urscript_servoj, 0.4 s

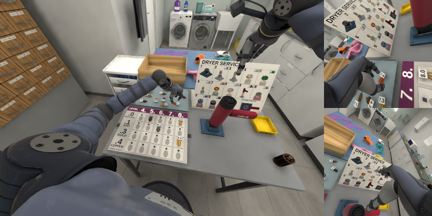R joints 99 18 -68 80 -118 97 -124, 622 -47 341, 0 0 -100, 100 0 0, 96, tips 15 -12 123, 21 106 124, 4 106 125, -13 107 122, -28 104 102. L joints 44 38 -38 97 54 -72 5, 595 185 63, 1 -2 -100, -85 53 -2, 19, tips 15 -23 125, 15 -70 125, 6 -44 74, -10 -40 66, -22 -39 60. Torso joints 661. Base. Head 27 49. Camera 120 36 549, 58 30 -75, 46 -89 0
servoj([1.7315, 0.3089, -1.1850, 1.4046, -2.0669, 1.6967, -2.1686]) # right
rq_move(0) # right
set_thumb([0.015, -0.012, 0.123]) # right
set_index([0.021, 0.106, 0.124]) # right
set_middle([0.004, 0.106, 0.125]) # right
set_ring([-0.013, 0.107, 0.122]) # right
set_little([-0.028, 0.104, 0.102]) # right
servoj([0.7687, 0.6671, -0.6647, 1.7005, 0.9389, -1.2599, 0.0840]) # left
rq_move(205) # left
set_thumb([0.015, -0.023, 0.125]) # left
set_index([0.015, -0.070, 0.125]) # left
set_middle([0.006, -0.044, 0.074]) # left
set_ring([-0.010, -0.040, 0.066]) # left
set_little([-0.022, -0.039, 0.060]) # left
set_torso([0.661])
set_base([0.000, 0.000, 0.0000])
set_head([0.4798, 0.8514])

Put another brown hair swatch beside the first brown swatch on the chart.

servoj([0.9380, 0.4337, -0.7140, 1.3114, 0.6342, -1.2571, 0.3435]) # left
set_middle([0.006, -0.044, 0.075]) # left
set_ring([-0.010, -0.040, 0.065]) # left
set_base([0.000, 0.000, 0.0001])
set_head([0.4803, 0.8501])
